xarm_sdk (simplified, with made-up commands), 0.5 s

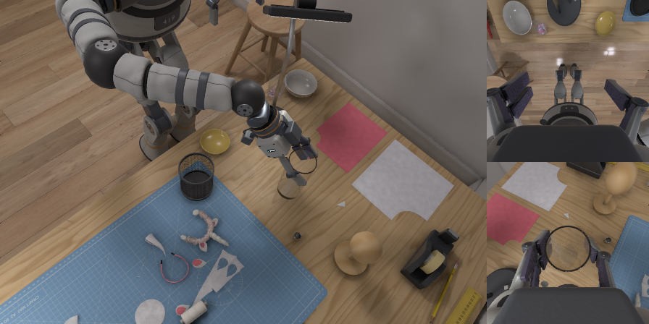R 685 -84 127, 58 33 -75, 49 -87 -1, 62. L 344 7 281, 0 0 -100, 0 -100 0, 120. Camera 815 -494 808, -29 40 -87, 69 72 10
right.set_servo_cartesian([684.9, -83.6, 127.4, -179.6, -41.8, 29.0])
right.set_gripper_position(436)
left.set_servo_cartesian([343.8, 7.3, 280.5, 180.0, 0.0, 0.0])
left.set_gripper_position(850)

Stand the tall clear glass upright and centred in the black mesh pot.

right.set_servo_cartesian([682.1, -86.4, 164.0, -179.7, -41.8, 29.1])
right.set_gripper_position(367)
left.set_servo_cartesian([343.8, 7.4, 280.5, 180.0, 0.0, 0.0])
